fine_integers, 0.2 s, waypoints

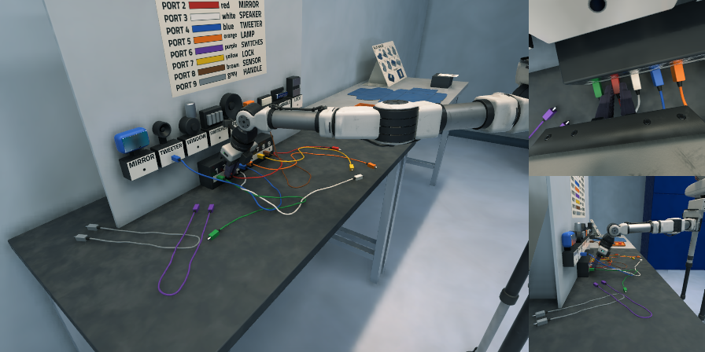R 941 354 48, 47 1 -88, 1 -100 0, 12. Base. Camera 284 956 497, 57 -67 -47, -77 -63 -4
94131,35355,4837,-30457,-178,-7558,1173,0,0,0

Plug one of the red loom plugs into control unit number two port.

94022,35345,4952,-30470,-167,-7571,2672,-6,0,1
